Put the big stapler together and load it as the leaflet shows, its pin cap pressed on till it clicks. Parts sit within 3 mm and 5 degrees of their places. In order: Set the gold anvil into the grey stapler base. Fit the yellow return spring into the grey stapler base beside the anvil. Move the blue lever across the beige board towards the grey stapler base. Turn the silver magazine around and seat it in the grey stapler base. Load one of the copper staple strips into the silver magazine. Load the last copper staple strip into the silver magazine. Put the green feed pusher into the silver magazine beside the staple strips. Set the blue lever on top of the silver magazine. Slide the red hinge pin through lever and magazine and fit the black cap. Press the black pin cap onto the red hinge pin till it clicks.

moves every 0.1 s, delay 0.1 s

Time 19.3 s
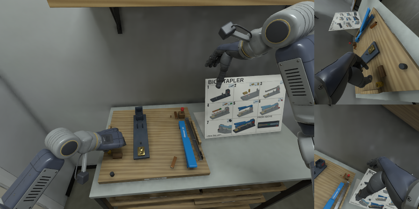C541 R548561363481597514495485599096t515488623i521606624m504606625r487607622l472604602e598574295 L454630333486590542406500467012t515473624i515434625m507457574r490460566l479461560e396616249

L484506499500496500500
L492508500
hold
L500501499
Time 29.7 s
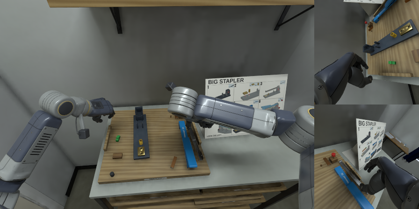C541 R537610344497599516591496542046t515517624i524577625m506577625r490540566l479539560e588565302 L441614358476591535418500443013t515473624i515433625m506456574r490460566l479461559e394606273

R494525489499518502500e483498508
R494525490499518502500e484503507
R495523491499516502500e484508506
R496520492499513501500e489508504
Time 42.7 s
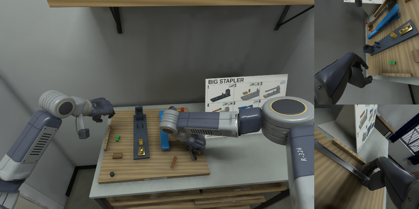C541 R538642339501600500599499510013t515531625i525559626m506559625r490540559l479540554e576563308 L442614357476591535418500443013t515473624i515433625m506456574r490460566l479461559e394606273

R500501499
hold
Rt501517495i498489496m500493497r500501499
Rt501506499i499496499m500497499r500501500
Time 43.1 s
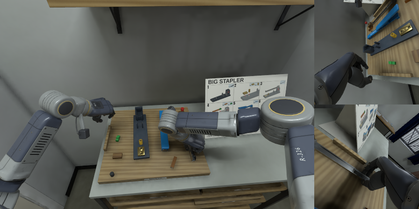C541 R537642339501600500599499510013t515531625i524559626m506559625r490541557l478541552e575563308 L442614358476591535418500443013t515473624i515433625m506456574r490460566l479461559e394606273

Rt500499500i500501500m500501500r500500501
Rt500498500i500502500m500502500r500499501
Rt500497500i500503500m500503500
Rt500495500i500504500m500504500
Rt500492500i500510499m500508500r500500503l500500503
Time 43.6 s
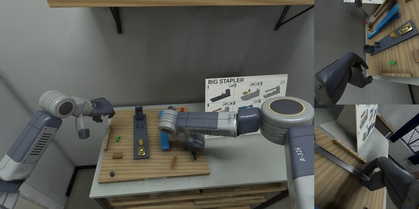C541 R537642339500600500599499510017t515529625i525561626m506562625r490541558l478541552e575563308 L442614358476591535418500443013t515473624i515433625m506456574r490460566l479461559e394606273

Ri500510499m500506500r500499504l500499503
Rt500493499i499507499m500503500
Rt500494500i499500500l501498503
R501499499r500500502l501499503
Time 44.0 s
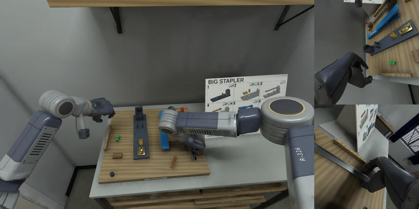C541 R537642339500600500599500510030t515525624i524571625m506569625r491540561l478540555e575563308 L442614358476591535418500443013t515473624i515433625m506456574r490460566l479461559e394606273

R501492500t500499500r500500504l501499505
R500484503t500501500i500501500m500499500r500500502l500500502
R500482512500501500500i500501500m500499500r500500502l500500502
R500483522t500502500m500501500e490490503
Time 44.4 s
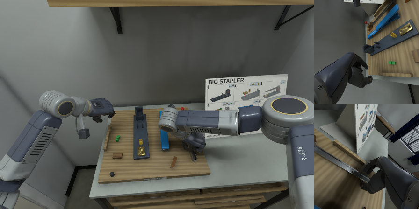C541 R537639339500600500599500510032t515522624i524569625m506568625r491540565l479539559e576561308 L442614357476591535418500443013t515473624i515433625m506456574r490460566l479461559e394606273

R499487527500501500500m500502500
R498491525500502500500
R499499518
R500505510
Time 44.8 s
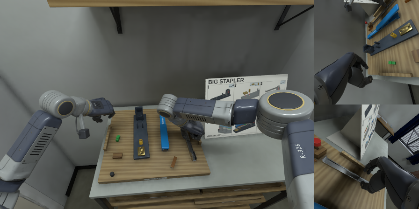C541 R536633350500600499600500508031t515524624i524570625m506569625r491540565l479539560e571559309 L442614357476591535418500443013t515473624i515433625m506456574r490460566l479461559e394606273

R501505504
hold
R501500499
hold
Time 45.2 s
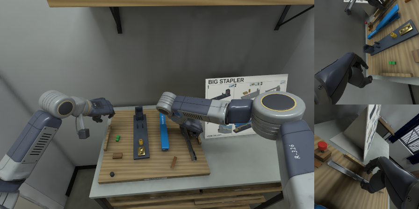C541 R536635353500600500600500508031t515524624i524570625m506570625r491540565l479539560e569560309 L442614357476591535418500443013t515473624i515433625m506456574r490460566l479461559e394606273

hold
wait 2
R499508499500498500500
R498516500500496500500
R498517500
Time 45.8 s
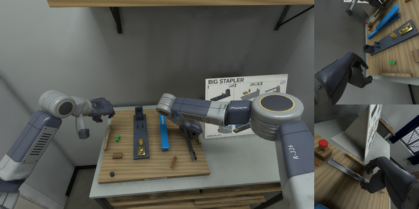C541 R536638353501600499600499510031t515524624i524570625m506570625r491540565l479539560e569561310 L442614357476591535418500443013t515473624i515433625m506456574r490460566l479461559e394606273

R500514499
R501508499
Rm500501500e499500500
Rt500503500i500496500m500497500 L501499499
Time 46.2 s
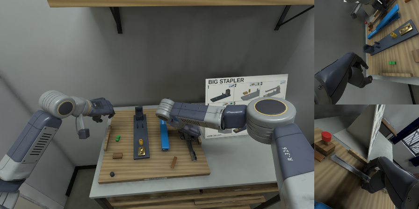C541 R535642353501600500599499511030t515524624i524570625m506569625r491540565l479539560e568565310 L442614357477591535418500443013t515473624i515433625m506456574r490460566l479461559e394606273

Rt500504500i500495500m500496500
hold
Rt500504500i500495500m500496500
Rt500504500i500495500m500496500
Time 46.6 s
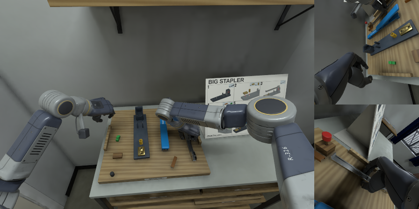C541 R535642354500600500599500511025t515525624i524566625m506565625r491540565l479539560e568564310 L442614358477591535418500443013t515473624i515433625m506456574r490460566l479461559e394606273

Rt500505500i500495500m500496500
Rt500506500i500499500m500501500
Rt500507500m500501500
Rt500508500m500502500
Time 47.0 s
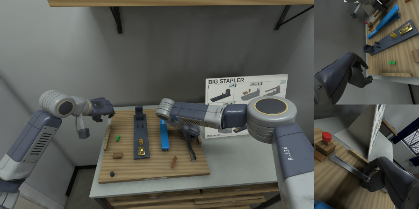C541 R535642354500600500599500511022t515526625i524562626m506563625r491540565l479539560e568564310 L442614358477591535418500443013t515473624i515433625m506456574r490460566l479461559e394606273

Rt500509499
Rt500510499
Rt501509498i500497500m500498500
Rt501513497i499495499m500496499r499501499l500500499
Rt502517495i499493498m500494498r500500497l501500497
Ri499494498
Ri499494498m500496498r500500497
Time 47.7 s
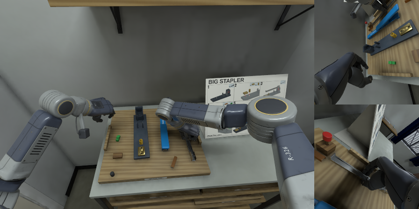C541 R535642354500600500599500511016t515531625i524561626m506561625r490540564l479539558e568564310 L442614358477591535418500443013t515473624i515433625m506456574r490460566l479461559e394606273

Rr500500497l500500497
Rt501514496
Rr500500497
Rr500501497l500501498
R503499499
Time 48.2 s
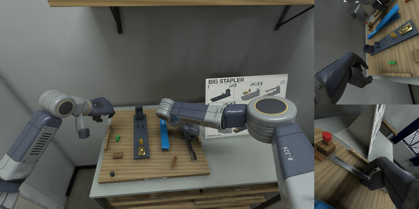C541 R535642354500600500599500511015t515531625i523561625m507561624r491540560l479539554e568564310 L442614358477591535418500443013t515473624i515433625m506456574r490460566l479461559e394606273

R503496499
R501490499500498500500m499495499r499501498l500501498
R498484499500496500500
R496483499501493500500
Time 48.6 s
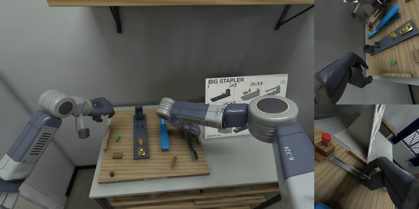C541 R535640353500600499599500512015t514532625i524561625m507562625r490541558l479540553e569563309 L442614357476591535418500443013t515473624i515433625m506456574r490460566l479461559e394606273

R494484499501489500500i499493498m500495498r500502499l500501499e500485500
R492487500500486500500
R490491500500484500500
R489493500500482500500
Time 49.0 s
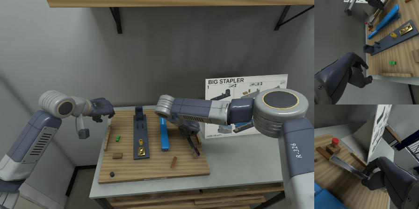C541 R532634354500600500596500528014t514532625i524561626m506562625r490543556l478542551e569558309 L442614357476591535418500443013t515473624i515433625m506456574r490460566l479461559e394606273

R489494500500482500500
R489494500500482500500
R489494500500481500500
R489495500500481501500e504492498
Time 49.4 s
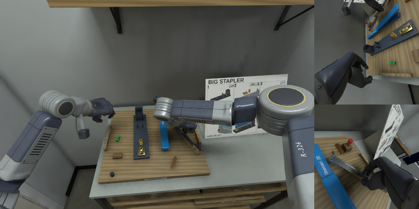C541 R527632354501600500585499552014t514532625i524561626m506562625r490543556l478542551e571555309 L442614357477591535418500443013t515473624i515433625m506456574r490460566l479461559e394606273

R489495500500482501500e504492498
R489494500500482500500e504493498
R489494500501482500500e505495498
R490495500501482500500e507494497
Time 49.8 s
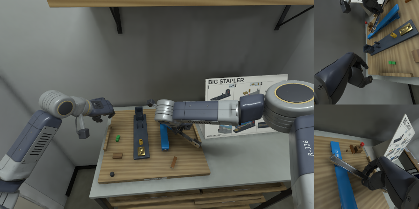C541 R522630355500600500567500574014t514532625i524561626m506562625r490543556l478542551e572552308 L441614357476591535418500443013t515473624i515433625m506456574r490460566l479461559e394606273

R489495500500481501500e507495497
R489495500500481501500e507496497
R489494500500482500500e507495497
R489494500500482500500
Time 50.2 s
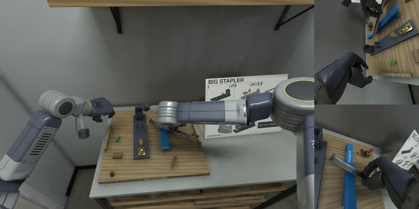C541 R517628355500600500543500590014t514532625i524561626m506562625r490543556l478542551e575549307 L442614357477591535418500443013t515473624i515433625m506456574r490460566l479461559e394606273

R489494500500482500500
R489495500500481500500
R489495500500481501500t502513496m499494497e507497497
R489494500500482501500
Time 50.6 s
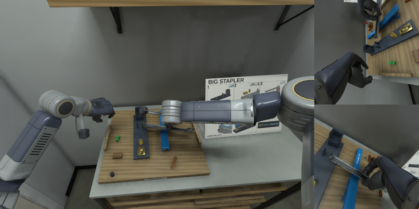C541 R512626356501600500517500599014t514532625i524561626m506562625r490543556l478542551e578548306 L442614357476591535418500443013t515473624i515433625m506456574r490460566l479461559e394606273

R490494500501482500500
R490494500501482500500
R489495500500481501500
R489495500500481501500e504500498
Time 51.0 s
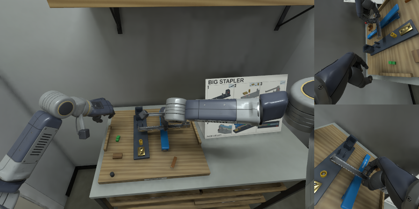C541 R507624356501600501489499599014t514532625i524561626m506561625r490543556l478542551e581548304 L442614357476591535418500443013t515473624i515433625m506456574r490460566l479461559e394607273

R489494500500482500500e501499499
R489494500500482500500e502500499
R489494500500481501500
R489494500500481500500
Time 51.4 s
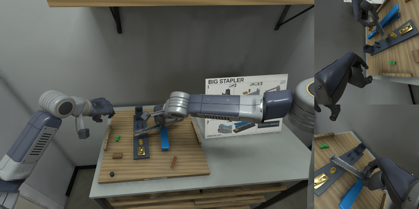C541 R501622357500600500461500592014t515532625i524561626m506561625r490543556l478542551e582547304 L441614357476591535418500443013t515473624i515433625m506456574r490460566l479461559e394606273

R489494500500482500500
R489495500500482500500
R489495500500481501500
R489495500500481501500
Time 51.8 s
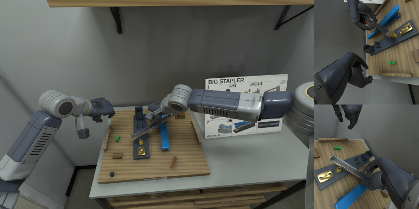C541 R496620357500600500437500578014t515532625i524561626m506561625r490543556l478542551e583551304 L442614357476591535418500443013t515473624i515433625m506456574r490460566l479461559e394606273

R489495500501481500500e496512503
R489494499501481500500
R489494499500481500500
R489495500500481500500
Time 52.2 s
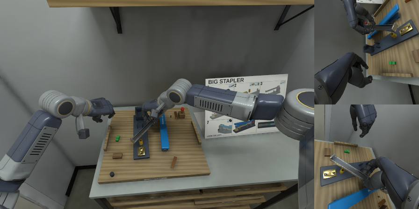C541 R491618358499600500418499557014t515532625i524561626m506561625r490543556l478542551e581556305 L442614357476591535418500443013t515473624i515433625m506456574r490460566l479461559e394606273

R489494500500481500500
R489494500500482500500
R489495500500482500500
R489495500501481500500e480506505
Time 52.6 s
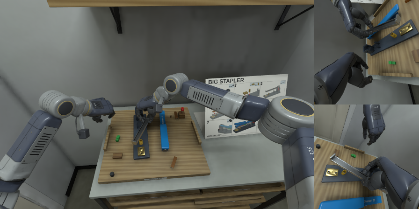C541 R486616358500600499405500532014t515532625i524561626m506561625r490543556l478542551e575563308 L442614357476591535418500443013t515473624i515433625m506456574r490460566l479461559e394606273

R489495499501481500500e476505506
R490498500500483500500e475505505
R491504500500484500500e476506503
R493510500500487500500e478508502
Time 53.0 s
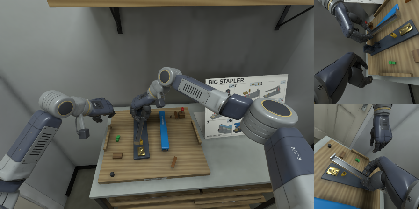C541 R481615359500600499400500505014t515532625i524561626m506561625r490543556l478542551e566566310 L442614357476591535418500443013t515473624i515433625m506456574r490460566l479461559e394606273

R495514499500490500500e483510500
R498517499501494500500e489510500
R499516499501497500500e492509500
R500511499e493506501
